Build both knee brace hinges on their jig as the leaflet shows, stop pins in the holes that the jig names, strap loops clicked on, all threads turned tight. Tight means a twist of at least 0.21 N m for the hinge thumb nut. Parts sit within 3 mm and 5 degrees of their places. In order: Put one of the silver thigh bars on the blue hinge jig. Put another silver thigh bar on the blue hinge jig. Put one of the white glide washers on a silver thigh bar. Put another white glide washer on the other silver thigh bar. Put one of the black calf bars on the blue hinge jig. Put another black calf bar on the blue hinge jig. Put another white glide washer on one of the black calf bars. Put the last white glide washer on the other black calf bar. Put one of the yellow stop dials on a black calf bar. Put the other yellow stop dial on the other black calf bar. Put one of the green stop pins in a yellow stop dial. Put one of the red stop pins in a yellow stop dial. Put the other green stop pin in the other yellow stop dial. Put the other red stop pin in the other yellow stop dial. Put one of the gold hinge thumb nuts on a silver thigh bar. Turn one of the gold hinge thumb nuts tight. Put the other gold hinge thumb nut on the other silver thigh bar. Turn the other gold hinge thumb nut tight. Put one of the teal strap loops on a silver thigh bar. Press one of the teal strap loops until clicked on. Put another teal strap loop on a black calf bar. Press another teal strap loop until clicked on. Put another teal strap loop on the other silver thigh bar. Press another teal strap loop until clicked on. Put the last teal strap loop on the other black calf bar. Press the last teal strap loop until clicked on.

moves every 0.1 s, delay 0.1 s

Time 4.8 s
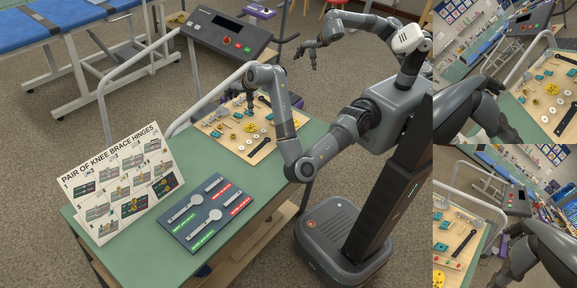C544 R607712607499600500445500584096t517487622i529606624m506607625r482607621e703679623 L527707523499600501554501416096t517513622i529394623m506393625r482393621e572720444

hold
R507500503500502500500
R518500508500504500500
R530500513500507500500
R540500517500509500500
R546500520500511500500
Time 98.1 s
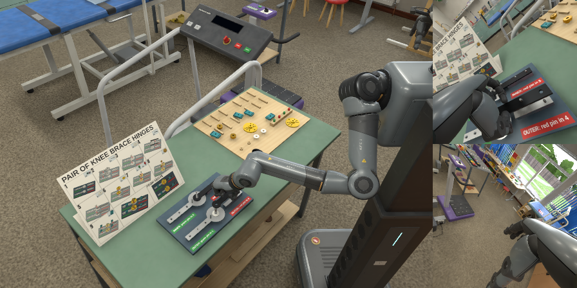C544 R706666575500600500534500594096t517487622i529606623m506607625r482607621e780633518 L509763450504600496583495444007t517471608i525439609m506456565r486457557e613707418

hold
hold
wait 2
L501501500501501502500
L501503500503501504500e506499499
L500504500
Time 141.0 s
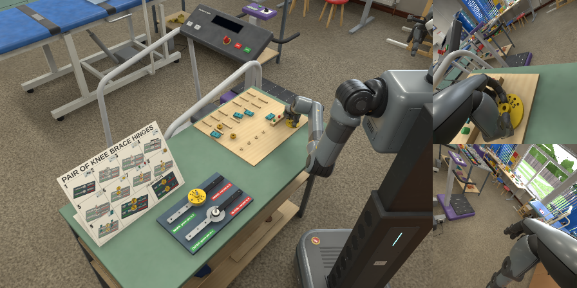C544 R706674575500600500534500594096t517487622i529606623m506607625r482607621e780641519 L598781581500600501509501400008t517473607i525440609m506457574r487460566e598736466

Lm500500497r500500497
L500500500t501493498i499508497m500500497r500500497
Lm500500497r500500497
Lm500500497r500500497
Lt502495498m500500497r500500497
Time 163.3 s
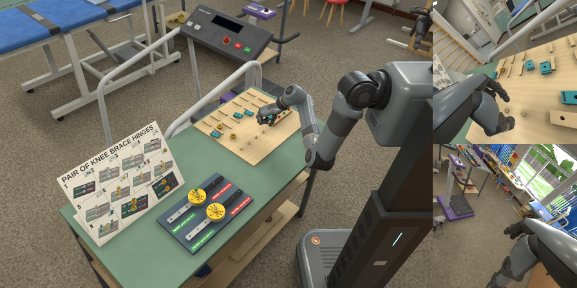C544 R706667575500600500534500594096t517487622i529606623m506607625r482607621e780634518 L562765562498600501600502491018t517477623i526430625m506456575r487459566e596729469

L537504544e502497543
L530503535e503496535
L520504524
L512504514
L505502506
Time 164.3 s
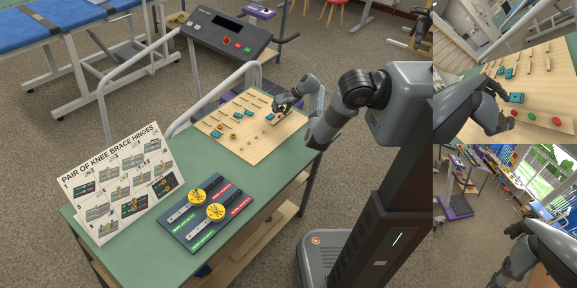C544 R706667575500600500534500594096t517487622i529606623m506607625r482607621e780633518 L582768585498600501600502492018t517477623i526430625m506456575r487459566e600727492

L500513500500499499500e495499501
L500513500i499504500
L499508500500500500500t500497501i499505500
L500504500
Lt500497500i499505500
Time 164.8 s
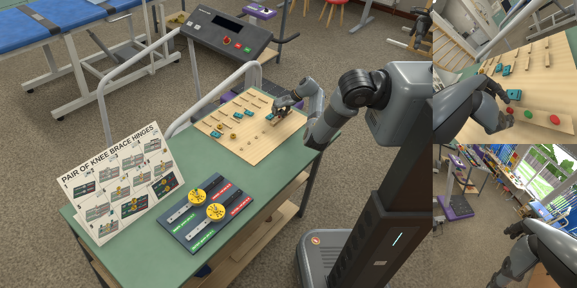C544 R706667575500600500534500594096t517487622i529606623m506607625r482607621e780633518 L581773585499600501600501493011t517473623i525435625m506456575r487459566e599727492

Lt500495500i499505500
Lt500495500i500505500
Lt500496500i499505500
Lt500495500i499505500
Lt500498499i500502499
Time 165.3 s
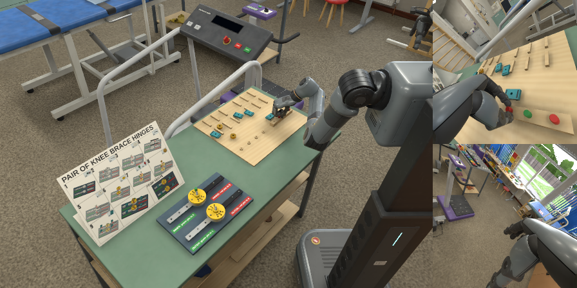C544 R706666575500600500534500594096t517487622i529606623m506607625r482607621e780633518 L582774585499600501600501493002t517468624i524442625m506456575r487459566e599727492

Lt501494498i500506497m500500498r500500499
Lt501490497i499509496m500500497r500500497
Lt501490497i499510496m500500497
Lt502490497m500500497r500500497
Lm500500497r500500497
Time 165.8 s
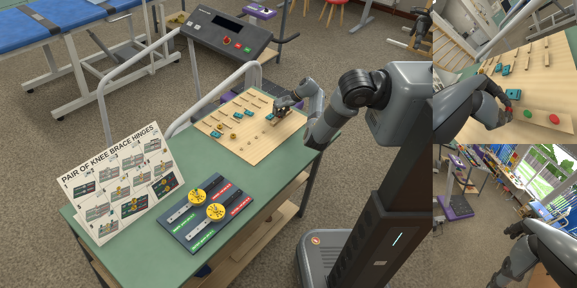C544 R706667575500600500534500594096t517487622i529606623m506607625r482607621e780633518 L582774585499600501600501493000t516466623i524444625m506456573r487459564e599727492

Lm500500497
Li499510496m500500497r500500497
L500498500
L500488500m500500497r500499497
L500476499
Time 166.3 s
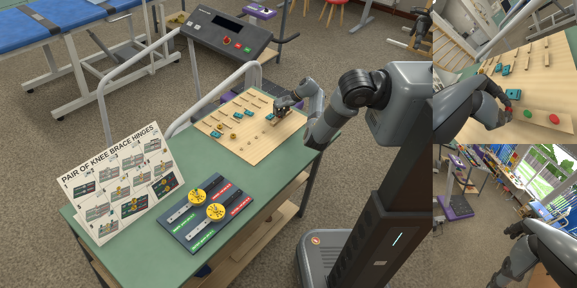C544 R706667575500600500534500594096t517487622i529606623m506607625r482607621e780633518 L582773585499600501600501493000t516466623i524444625m506456568r487459560e599727492

L497464496m500500497r500499498
L492458490500499500500
L481469473499497500500e488501482
L469485455499496500500m500499499r500499499
L462495447500495500500
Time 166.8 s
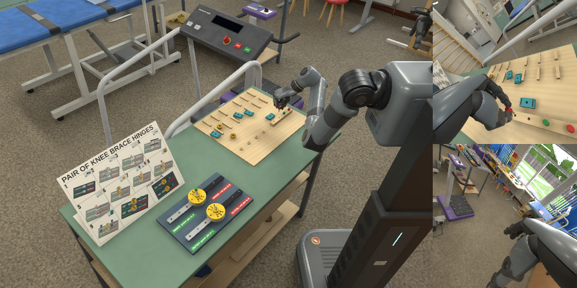C544 R706667575500600500534500594096t517487622i529606623m506607625r482607621e780633518 L578756579499600501600501495000t516466623i524444624m506456564r487458557e596727489

L461500446500494500500
L462501447499494501500
L463501447499493501500e492493454
L463502447500493501500
L462502447500493500500
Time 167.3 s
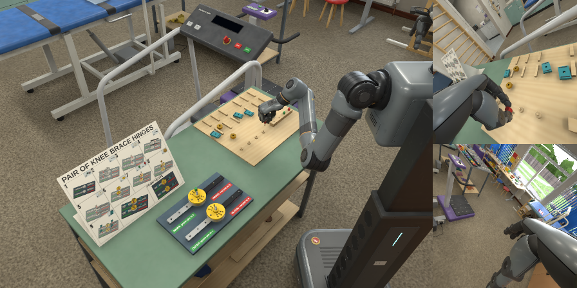C544 R706666575500600500534500594096t517487622i529606623m506607625r482607621e780633518 L556755550499600501600501505000t516466623i524444624m506455563r486457556e591726462

L462501446499492500500
L463501447499492501500e502487463
L463501447500492501500e502485465
L462501447500492501500t504490497e505485468
L463501447500493501500e506486472
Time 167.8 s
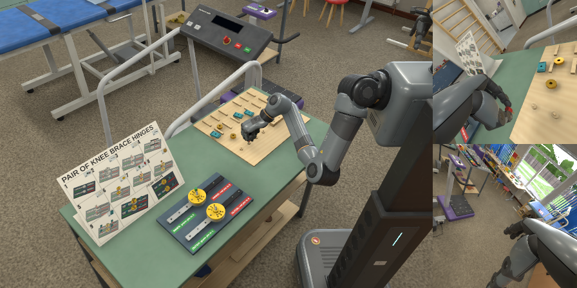C544 R706667575500600500534500594096t517487622i529606623m506607625r482607621e780634518 L535756521498600501598502520000t516466623i524444624m506455563r486457556e592719440

L463501447500493501500e505486475
L463501446499492500500e504486479
L462501446499492500500e502487482
L462501447500493501500e501487484
L463501447500494501500e499488486
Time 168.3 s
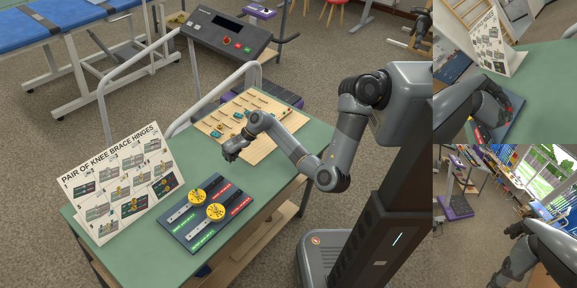C544 R706666575500600500534500594096t517487622i529606623m506607625r482607621e780633518 L513757491498600500594502533000t517466623i524444625m506455563r486457556e594712427

L463501447500494501500e497488488
L464502448500494501500e494489491
L466503452500495501500e493490493
L470505457499496501500
L479508470499497501500
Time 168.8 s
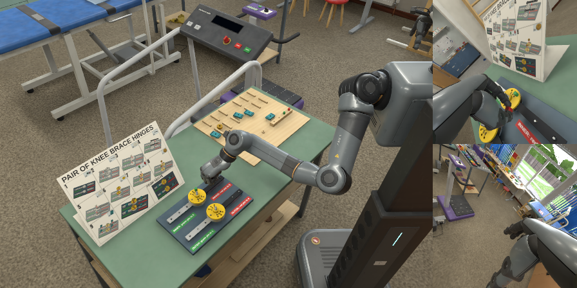C544 R706666575500600500534500594096t517487622i529606623m506607625r482607621e780633518 L493758463498600500590502544000t517466623i524444625m506455563r486457556e591705421

L488510482
L494506492
hold
hold
hold
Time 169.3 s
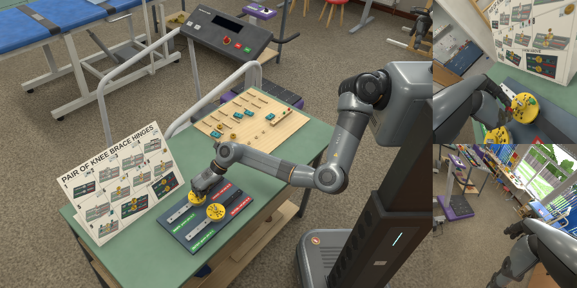C544 R706667575500600500534500594096t517487622i529606623m506607625r482607621e780634518 L486762453497600500589503546000t517466623i524444625m506455563r486457556e589704421

hold
hold
L501502500
L501504500
L501505500
L501505501
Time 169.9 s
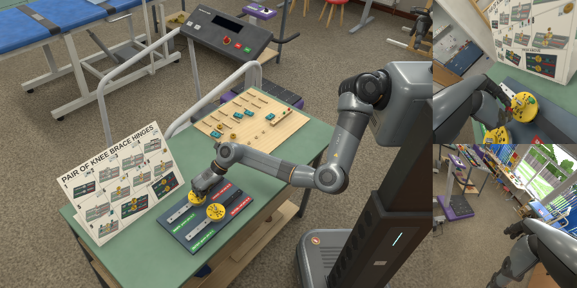C544 R706666575500600500534500594096t517487622i529606623m506607625r482607621e780634518 L486763454497600499589503546000t517466623i524444625m506455563r486457556e590705421

L500505500
L500506500
L500506500
L500506500
L500505500
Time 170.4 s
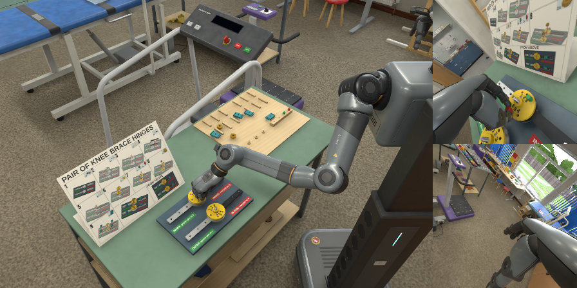C544 R706666575500600500534500594096t517487622i529606623m506607625r482607621e780634518 L486766454497600499589503546000t517466623i524444625m506455563r486457556e590706422

L500505500
L500504500
L500502500
hold
hold
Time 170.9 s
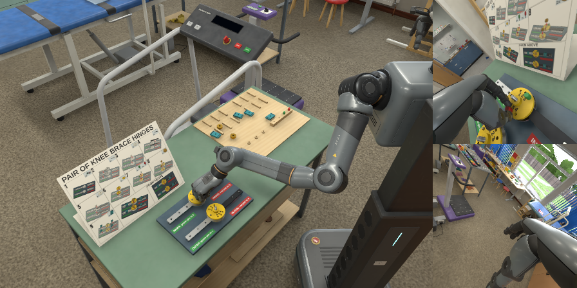C544 R706666575500600500534500594096t517487622i529606623m506607625r482607621e780634518 L486768454497600499589503546000t517466623i524444625m506455563r486457556e590706423

Lt501495499i499505498
L500499500t499500500i500501500
L500498500t500501500i500499500
Lt500502500i500499500
L500499500t501502500i500498500
L500499500t500502500i500497500
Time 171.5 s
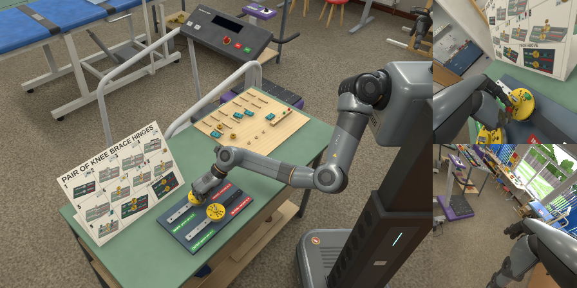C544 R706666575500600500534500594096t517487622i529606623m506607625r482607621e780633518 L486767454497600499589503546003t516468623i524442625m506455563r486457556e590706423

L500498500t501508500i501490500m500501504r500501504
L500496499i501490500m500501507r500501505
L500488500m500501507r500501505
L502480502m500500506r500501505e499493493
L510479514500501500500m500500504r500501505e502495494
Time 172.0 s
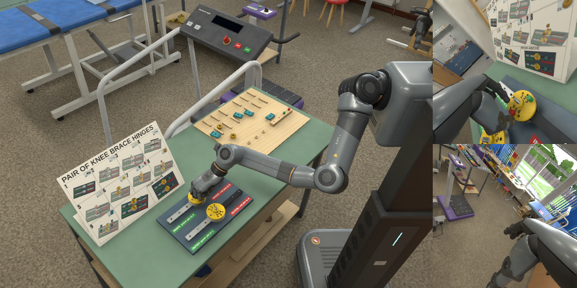C544 R706667575500600500534500594096t517487622i529606623m506607625r482607621e780634518 L486764454497600499589503546015t517476623i525431625m506457571r487458562e590706422

L520483528500502500500i500499500m500500503r500501504e506500498
L529491540500503500500e508506503
L534498547500504499500e509510506
L535502550500505499500e507512509
L535504550500506499500e505512511
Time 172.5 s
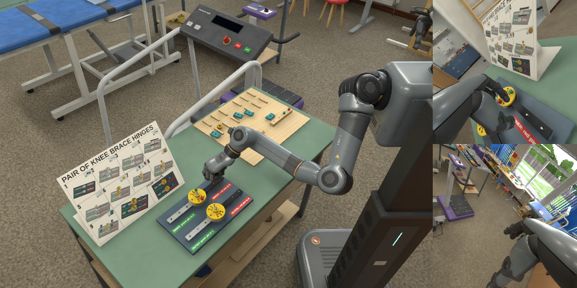C544 R706667575500600500534500594096t517487622i529606623m506607625r482607621e780634518 L500758473496600500591503541016t517477623i526430625m506457574r487460566e593707422

L536505550500506499500e504512513
L536505550500506499500e502513515
L535504550500506499500e500513516
L535504549500506499500e499513518
L535504549501507500500e499514521
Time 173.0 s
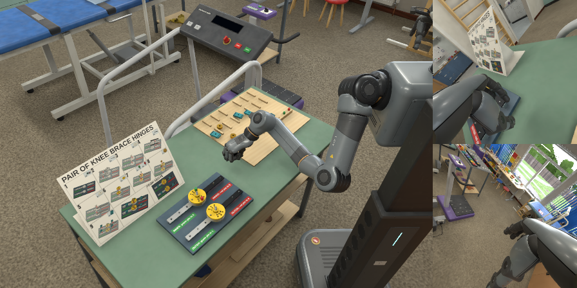C544 R706666575500600500534500594096t517487622i529606623m506607625r482607621e780633518 L521760500497600500595503530017t517477623i526430625m506457574r487460566e595714430

L535505549501507499500e498514523
L536505549500507499500e497514526
L536504550500507499500e497514529
L535504550500507499500e497513532
L535504550500507500500e498512534
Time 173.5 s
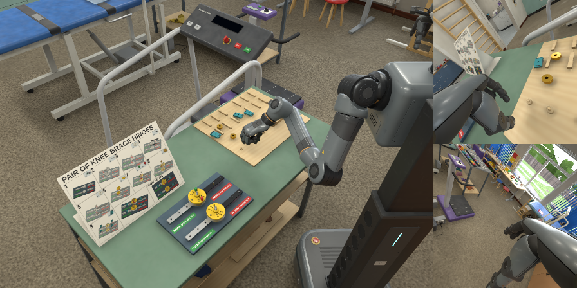C544 R706666575500600500534500594096t517487622i529606623m506607625r482607621e780634518 L541762528498600500598502518017t517477623i526430625m506457574r487460566e594721443

L535505549500507500500e500511535
L536504549501506499500e502511537
L536504549501506499500e504509539
L536504549500507499500e505507541
L535504550500506499500e507504542
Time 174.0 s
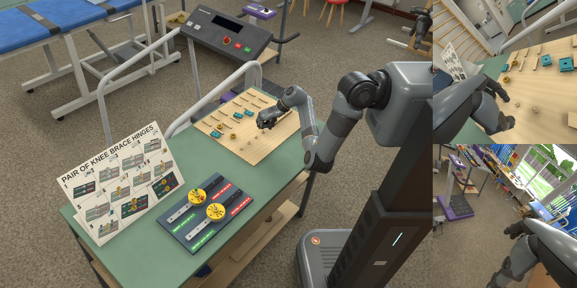C544 R706666575500600500534500594096t517487622i529606623m506607625r482607621e780634518 L561764555498600500600502505017t517477623i526430625m506457574r487460566e594728463

L535504549500506499500e509502543
L536504549501506500500e510500543
L535504548501505500500e505496542
L532503544501504499500e500493540
L526503538501503499500e503493535
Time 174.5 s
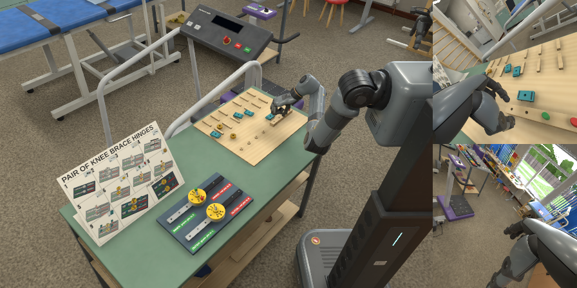C544 R706666575500600500534500594096t517487622i529606623m506607625r482607621e780633518 L581767582498600500600502495017t517477623i526430625m506457574r487460566e599728488

L519504527500502500500
L513504517500502500500
L507502508
L502500502
hold
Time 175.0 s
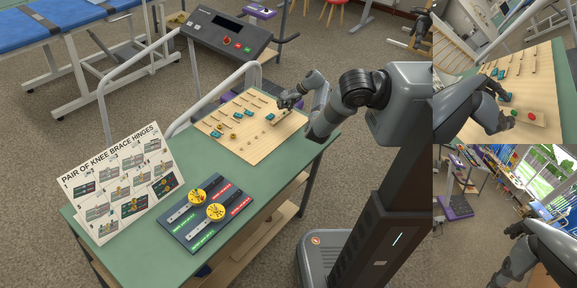C544 R706667575500600500534500594096t517487622i529606623m506607625r482607621e780634518 L589768593498600500600502492017t517477623i526430625m506457574r487460566e601725500

hold
hold
hold
L500507500t500495500i500505500
L500514500e496499500
L500513500i500505500e495498500
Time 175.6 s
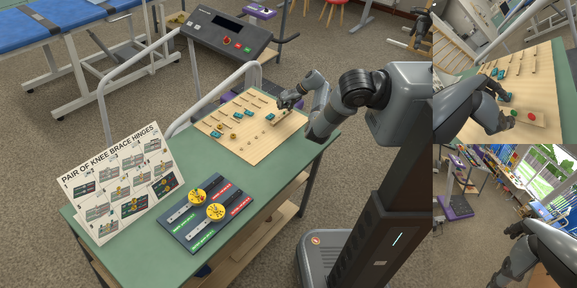C544 R706667575500600500534500594096t517487622i529606623m506607625r482607621e780634518 L589769593499600501600501492015t517476623i525431625m506457574r487460566e602725500

L499508500t500497500i500505500
L500504500t500497500i500505500
Lt500497500i500505500
Lt500496500i500505500
L500500500t500496500i500505500
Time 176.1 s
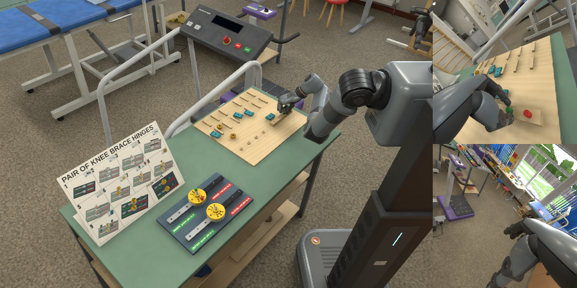C544 R706667575500600500534500594096t517487622i529606623m506607625r482607621e780633518 L589774593499600501600501492005t517470623i525440625m506457574r487460566e600725500

Lt499496500i499506500
Lt500499500i500502499
Lt501496499i500505498
Lt501491497i499508496m500500497r500500497
Lt501490497i499510496
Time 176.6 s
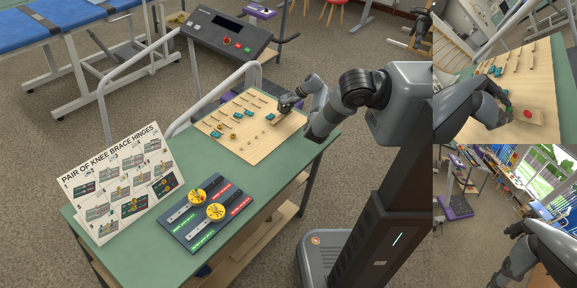C544 R706667575500600500534500594096t517487622i529606623m506607625r482607621e780633518 L589774593499600501600501492001t517467624i524443625m506457574r487460566e600725500

Lm500500497r500500497
Lt502490497i499510496m500500497r500500497
Lt503490497m500500497r500500497
Lm500500497r500500497
hold
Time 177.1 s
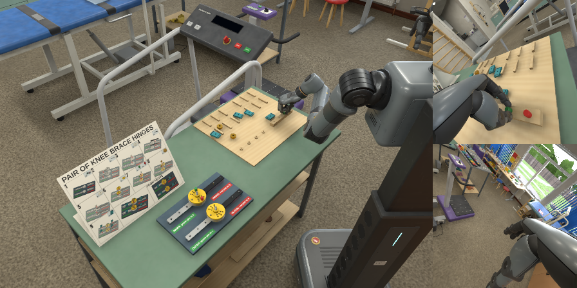C544 R706667575500600500534500594096t517487622i529606623m506607625r482607621e780633518 L589774593499600501600501492000t516466623i524444625m506457569r487460561e600725500

L500498500m500500497r500499497
L500488500
L499476499t503494499i499507498m500500497
L496465494500499500500t503496499i500505499m500499499r500499500
L492461487500498500500m500499500r500499501
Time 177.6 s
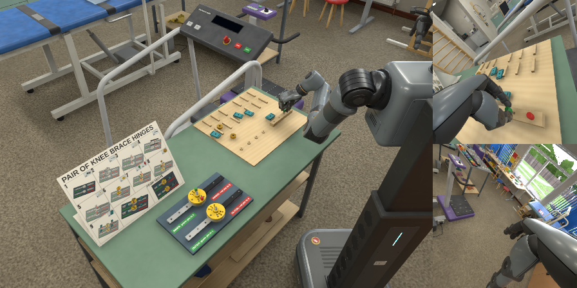C544 R706667575500600500534500594096t517487622i529606623m506607625r482607621e780633518 L589768593499600501600501492000t516466623i524444625m506457565r487459558e600725500

L481472470500496500500m500499502
L471487453500493500500t501494498i499507497m500500501r500500501e484507462
L465496444499492500500t501493498i499508497
L464500443499491500500t501491498i499509497m500500499r500500499
L465502443499490500500t502490498i499509497m500500498
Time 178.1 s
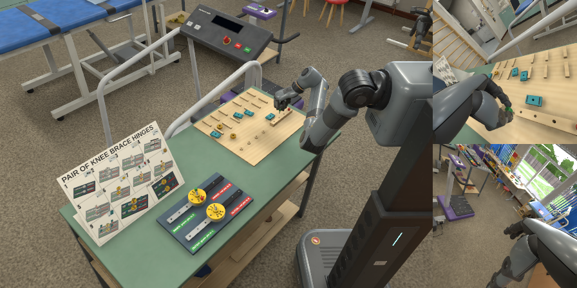C544 R706667575500600500534500594096t517487622i529606623m506607625r482607621e780634518 L577756574499600501600501501000t517467623i524444625m506456566r487458559e594727485

L466502444499489500500t503489497i499510496r500499498
L467502445499489500500t503490497e496495455
L466502445499489500500m500499499e497493456
L465502444499488501500e501492458
L466502444499488501500e504490461
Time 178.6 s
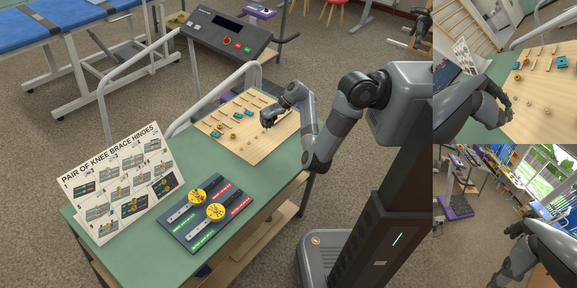C544 R706667575500600500534500594096t517487622i529606623m506607625r482607621e780633518 L557757543500600500598500521000t517466623i524444625m506455564r486457557e591726459

L466502445499488500500e505489464
L466501445499487500500e506488467
L467501445499487501500e508488470
L466502445499488501500e508488472
L466502445500488500500e507488475
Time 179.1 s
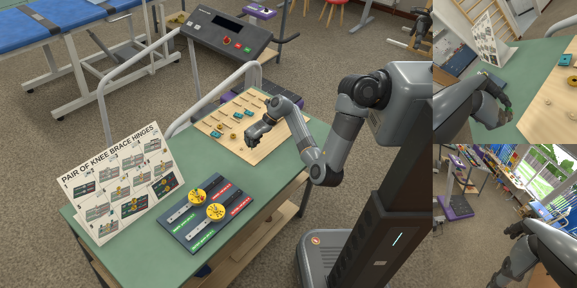C544 R706666575500600500534500594096t517487622i529606623m506607625r482607621e780633518 L538758512499600499590501543000t517466623i524444625m506455563r486457557e594720439

L466501444500488500500e506488479
L466501444499488501500e505489482
L466501445499489501500e503490485
L466501445499489501500e500490486
L466502444499490501500e498490488
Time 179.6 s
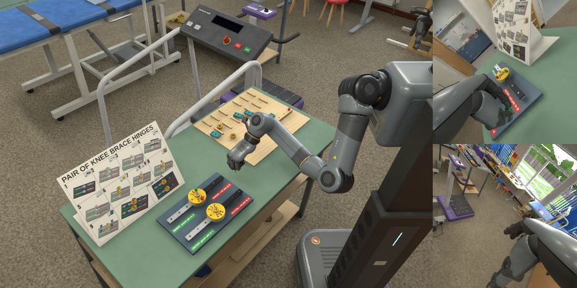C544 R706666575500600500534500594096t517487622i529606623m506607625r482607621e780633518 L518759482499600499578501562000t517466623i524444625m506455563r486457557e597713428

L466502444499490501500e496490490
L467501445500491501500e493491492
L469501450500492501500e491492494
L473502456499494500500e490493496
L480505468499496500500e492495498
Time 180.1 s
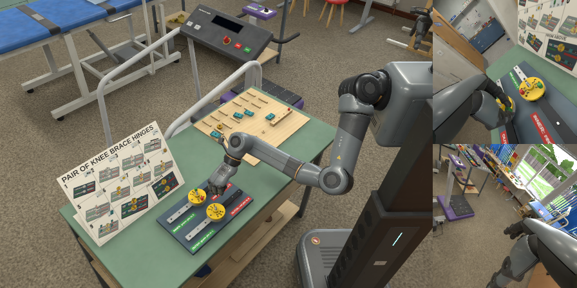C544 R706667575500600500534500594096t517487622i529606623m506607625r482607621e780634518 L500760452499600498566502575000t517466623i524444625m506455563r486457557e594708423

L487507480
L495505491500499501500
L499501498
hold
hold
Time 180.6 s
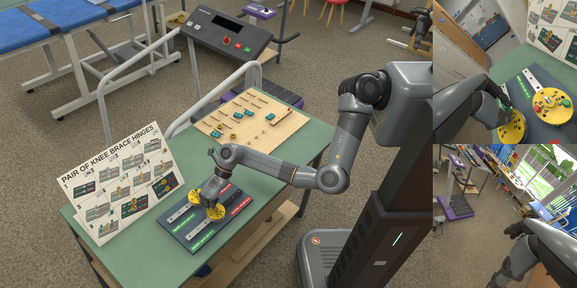C544 R706666575500600500534500594096t517487622i529606623m506607625r482607621e780634518 L493762442499600498562502578000t517466623i524444625m506455563r486457557e592707422

hold
hold
L500501500
L500502501
L500503501
L500504501
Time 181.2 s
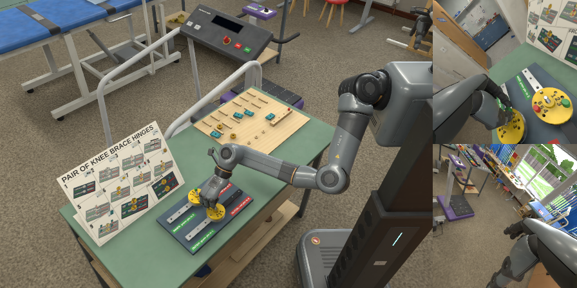C544 R706666575500600500534500594096t517487622i529606623m506607625r482607621e780634518 L493763442499600498562502578000t517466623i524444625m506455563r486457557e592707423

L500505500
L500506499
L500506499
L501505500
L501505500
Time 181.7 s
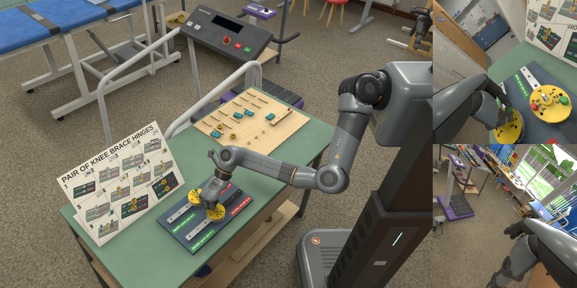C544 R706666575500600500534500594096t517487622i529606623m506607625r482607621e780634518 L493766442499600498562502578000t517466623i524444625m506455563r486457557e592708424

L500506500
L500505500
Lt504490497i499511496
hold
hold
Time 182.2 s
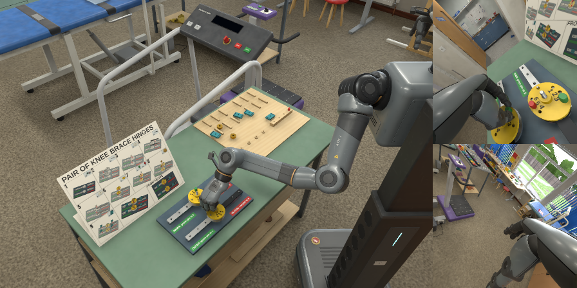C544 R706666575500600500534500594096t517487622i529606623m506607625r482607621e780634518 L493768442499600498562502578000t517466623i524444625m506455563r486457557e592708424

L500499500t502494499i500506498
Lt500499500i500501500
L500499500t499501500i500499500
L500498500t500501500i500499500
Lt500502499i500498499
